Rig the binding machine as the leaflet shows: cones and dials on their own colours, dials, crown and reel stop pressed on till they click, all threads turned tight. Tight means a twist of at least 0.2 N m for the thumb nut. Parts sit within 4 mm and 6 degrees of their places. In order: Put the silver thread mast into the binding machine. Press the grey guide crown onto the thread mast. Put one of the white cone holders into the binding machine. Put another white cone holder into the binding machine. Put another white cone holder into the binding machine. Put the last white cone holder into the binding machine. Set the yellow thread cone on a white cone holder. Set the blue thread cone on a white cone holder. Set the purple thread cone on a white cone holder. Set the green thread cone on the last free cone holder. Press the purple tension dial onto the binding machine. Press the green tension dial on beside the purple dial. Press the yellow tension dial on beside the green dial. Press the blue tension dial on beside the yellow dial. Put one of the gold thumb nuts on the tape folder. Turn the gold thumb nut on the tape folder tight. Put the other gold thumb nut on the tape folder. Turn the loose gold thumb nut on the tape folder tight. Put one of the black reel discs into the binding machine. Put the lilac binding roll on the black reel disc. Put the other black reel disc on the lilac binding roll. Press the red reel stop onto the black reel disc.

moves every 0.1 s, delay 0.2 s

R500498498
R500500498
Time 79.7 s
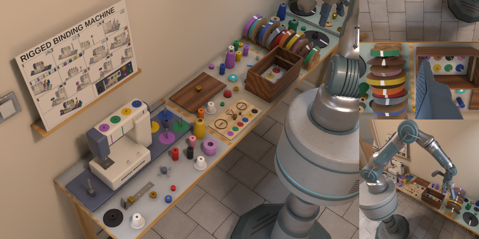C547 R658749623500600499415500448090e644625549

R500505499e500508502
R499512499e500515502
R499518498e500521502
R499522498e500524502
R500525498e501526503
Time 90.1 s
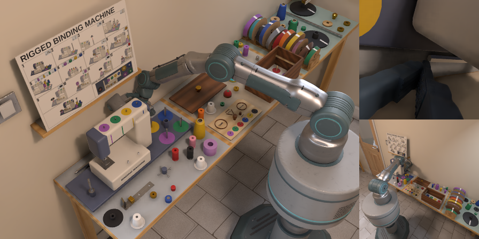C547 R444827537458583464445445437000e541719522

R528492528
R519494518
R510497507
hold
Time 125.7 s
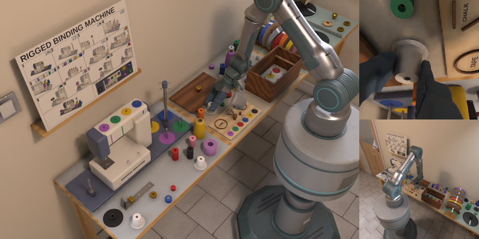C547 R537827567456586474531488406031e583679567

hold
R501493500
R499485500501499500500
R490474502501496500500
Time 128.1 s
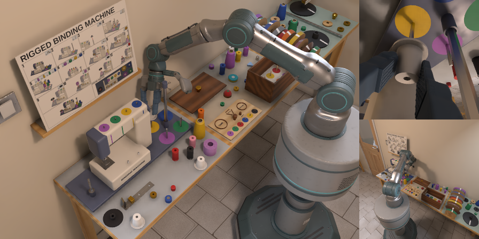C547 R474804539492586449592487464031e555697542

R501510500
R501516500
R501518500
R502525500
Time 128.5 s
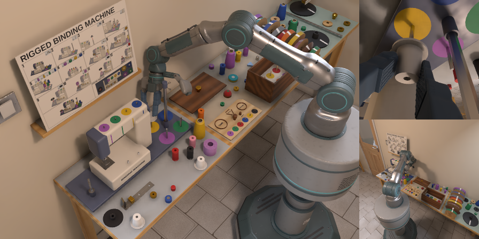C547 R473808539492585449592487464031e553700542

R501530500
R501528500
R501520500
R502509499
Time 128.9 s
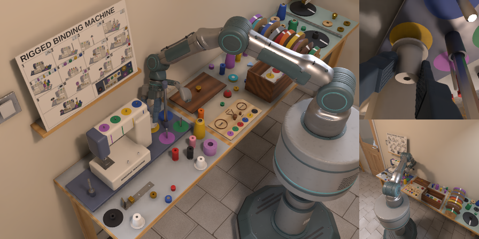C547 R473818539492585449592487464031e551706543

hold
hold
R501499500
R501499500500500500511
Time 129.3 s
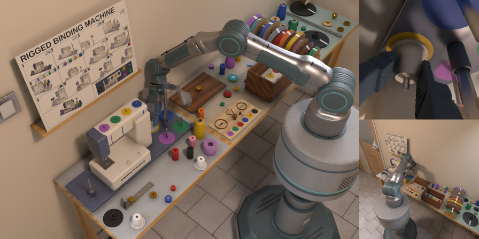C547 R474822539491586449592487463031e550709544

hold
hold
hold
R502497500
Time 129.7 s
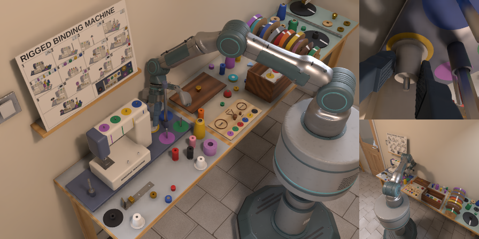C547 R473822539492585449592487464041e550710544

R504493502
R505487504
R506479508501499501500
R505473512502498503500
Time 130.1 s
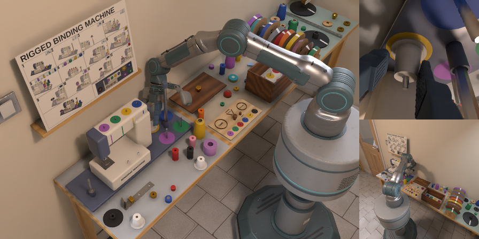C547 R474820540492586449592487463042e551708544

R506464519503498506500
R508457523505497509500
R513451524506496512500
R519450521507495514500
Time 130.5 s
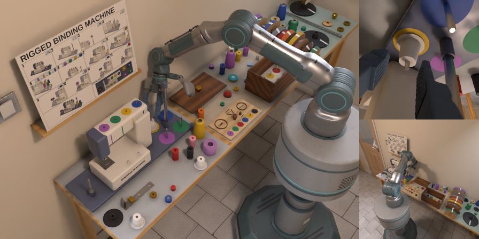C547 R476809546487586451594494465042e555700545

R526449516508494515500
R532448510508493515500
R535448503508492515500
R537451498508490514500
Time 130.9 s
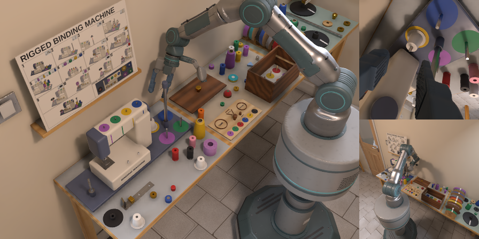C547 R484789553473587459595517473042e568679545

R539458490509488512500
R540468482510485509500
R539486471512480503500
R537504463513476497500
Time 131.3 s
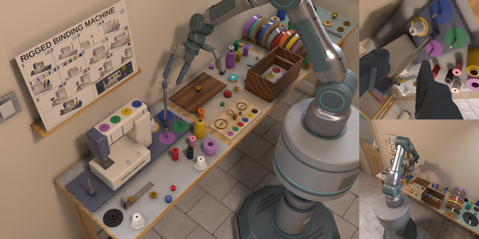C547 R499771552461585465592538490042e587658539

R531520457513474492500
R524530456513473490500
R518537454512472489500
R514541454511471489500
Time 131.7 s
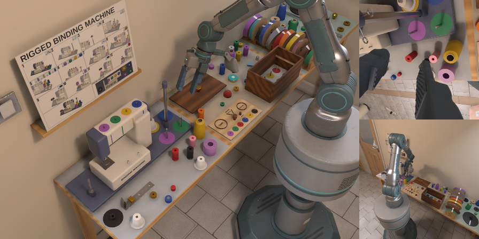C547 R513774537476592470590533528042e595651529

R513542454511471489500
R512542455511472490500
R510541456511472490500
R510539458510474491500
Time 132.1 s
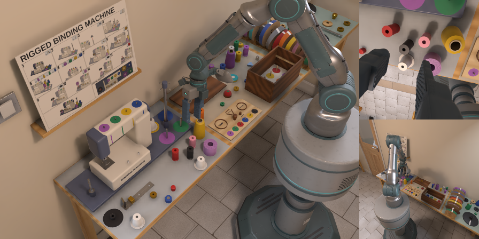C547 R518791518502598481574512567042e583656520

R508534464509477492500
R508527471507482494500
R505518480505487496500
R503511488503492498500
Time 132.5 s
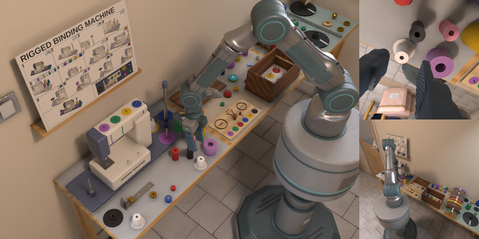C547 R521807502518598499546492589042e570667506

R502504495501497499500
hold
hold
hold
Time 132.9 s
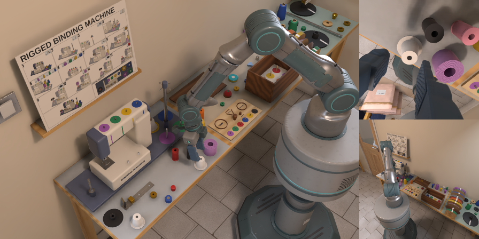C547 R522812498522598505536487592042e565672500

R503507499
R505516500
R507526501
R507529502
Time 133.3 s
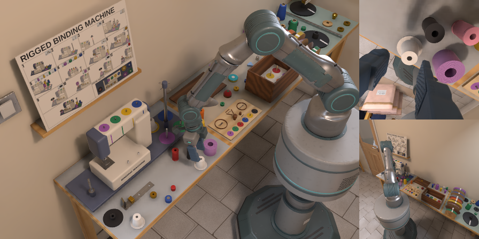C547 R523814497522598505537488592042e565672500

R507527501
R506520501500500501495
R504511499
R501504498
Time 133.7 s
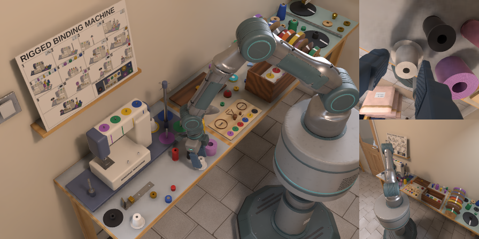C547 R525825498522598505537488592042e560679500

hold
hold
R501499500500500500488
hold
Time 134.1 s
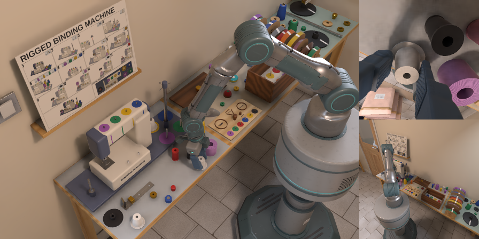C547 R526827498521598505537488592037e558681499

hold
hold
R501499499500500500492
hold
hold
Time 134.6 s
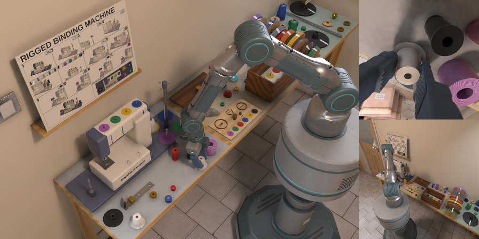C547 R526827498521598505537488592031e558681499

hold
R501492500
R502484501
R504471505499504500500
R506462510499508500500
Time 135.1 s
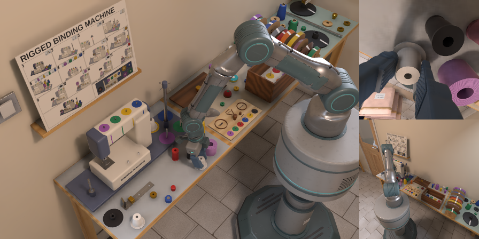C547 R526827498521598505537488592030e558680499

R506457520499514500500
R504458529499518500500
R499462539498523500500
R494465547498527501500
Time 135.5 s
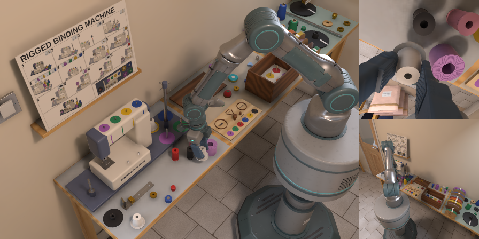C547 R527813502521598501546489588030e566670504

R489471553498530502500
R487477556497530503500
R484487557495529503500
R480495557494528503500
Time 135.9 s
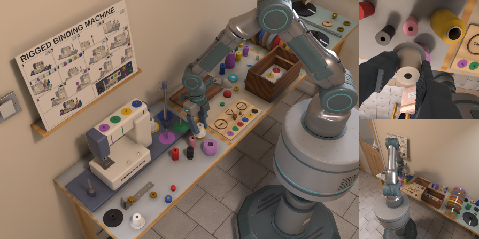C547 R525799520518598491576493565030e574663518

R475503555493526501500
R469506551493524500500
R460509542496522498500
R454510532500519496500
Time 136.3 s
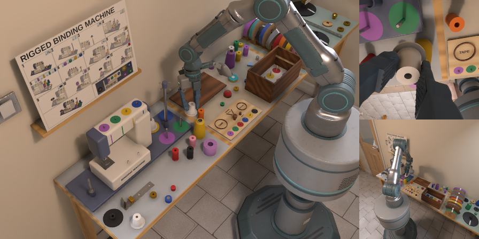C547 R515797546508596475597499526030e572670538

R454512517505514494500
R460511506509509494500
R472508499509505495500
R483505498507502497500
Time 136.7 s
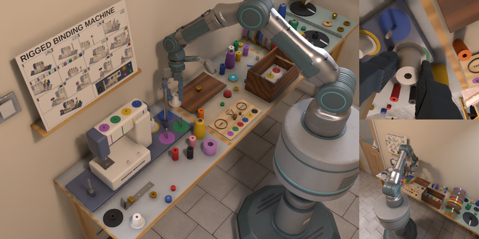C547 R498801558508596473600493503030e564682543

R493502499
hold
hold
hold
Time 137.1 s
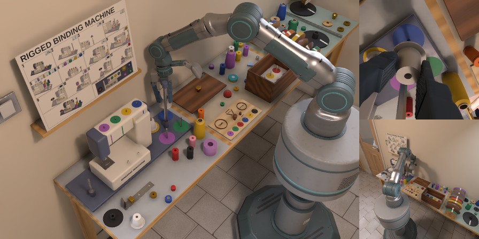C547 R490804558512598482599487498030e558690540

R501504499
R500510499
R500516499
R500519499
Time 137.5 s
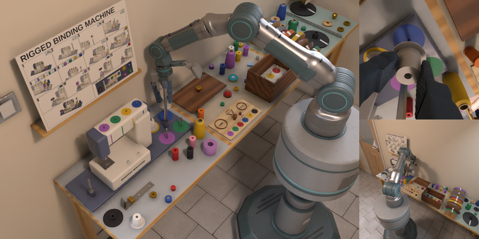C547 R490805558512598482599488498030e558691540

R501525500501500501500
R502529500
R502527499
R501520499
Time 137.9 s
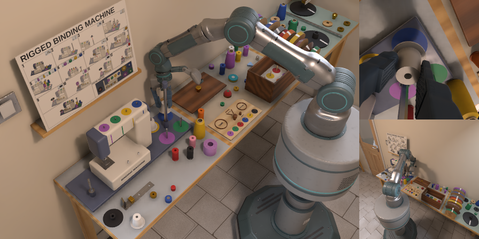C547 R489813558512598482599488498030e555696541

R501509500
hold
hold
hold
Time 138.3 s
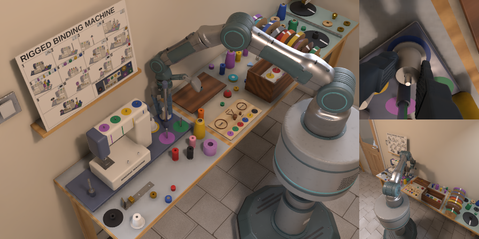C547 R489822558511598482599488498030e553701542

R501499499500500500511
hold
hold
hold
R502498500
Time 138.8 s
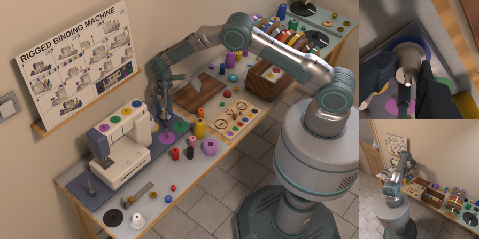C547 R489822558511598482599488498042e553701542

R503492501
R504485504500501501500
R506477510502502502500
R510474518504502504507
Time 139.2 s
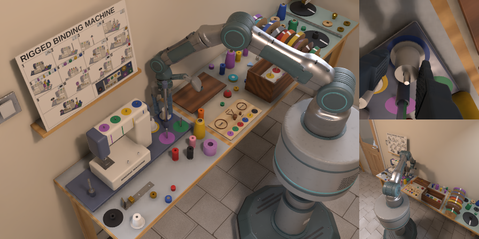C547 R490821558511598482599488498041e553700542

R520474531506502504500
R531477543507502503514
R540482551508501502500
R544487553507500500500
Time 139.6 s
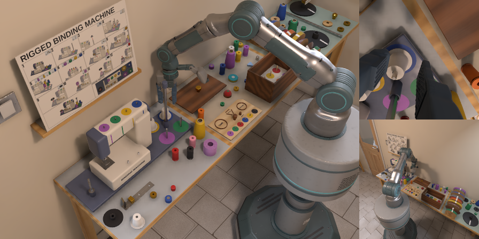C547 R495811568506599488600493494047e559690544

R545491553507499498500
R545492554507499497500
R545493554507499497500
R546492554507499497500
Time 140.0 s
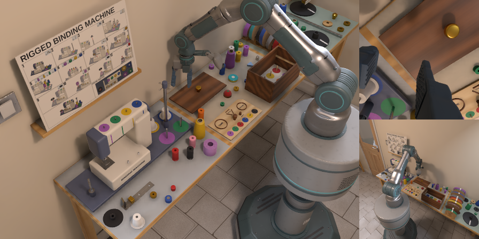C547 R515807592506600499600494494055e572680553

R546493554507499497500
R545493554507499497500
R546493554507498497500
R546492554507498497500
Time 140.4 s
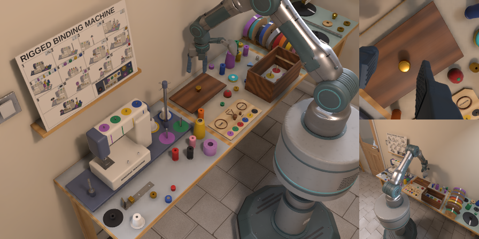C547 R531804612509599506599491494055e579677559

R546493554508499497500
R545494555508499497500
R545495555507499497500
R545497554507499497500
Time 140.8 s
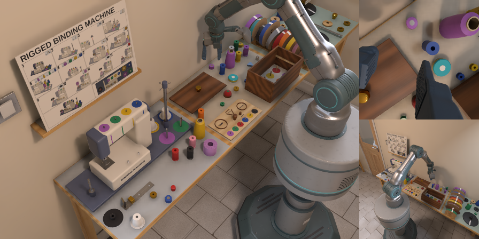C547 R549802634512598516599488496055e588676567

R543503553508499498500
R539510551508499499500
R533519547507500500500
R525524542507501500500
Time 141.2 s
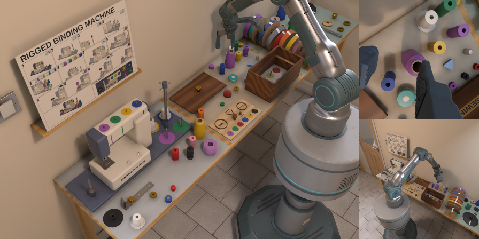C547 R567802656514596525599486496055e596678576

R516521530505501500500
R509514518504501500500
R504505508
hold
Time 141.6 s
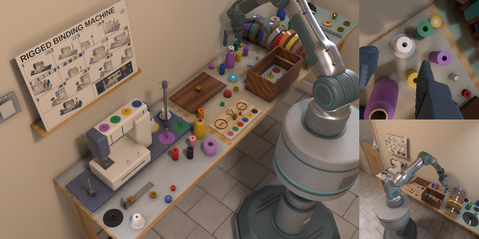C547 R576811671514594531599487494055e600687585

R500499500
hold
hold
hold
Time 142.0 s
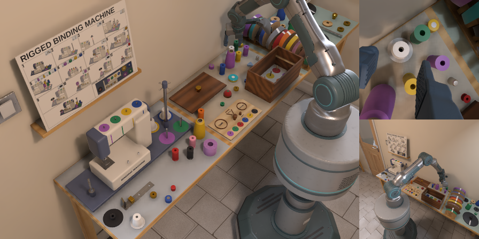C547 R577812672514593533599487494055e601688587

R499498499
R499498498
hold
R500499499
hold
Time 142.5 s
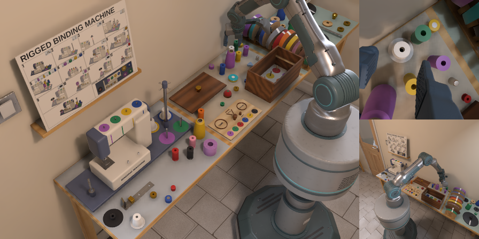C547 R577812672515593533599487494055e600689587

R500499499
R500501499500502501493
R499505500500505501500
R498511502500510500500
R497516502500515500500
